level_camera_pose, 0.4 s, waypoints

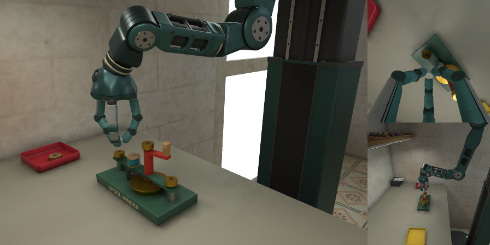R -147 221 572, 0 100 0, 90 0 -44, 13, tips 0 -14 151, 13 8 152, -13 8 151. Base. Camera 340, 0 31 95, 100 0 0
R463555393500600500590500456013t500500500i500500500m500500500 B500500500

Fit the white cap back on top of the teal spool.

R471556391500600500592500460000t500508496i489494494m511494494
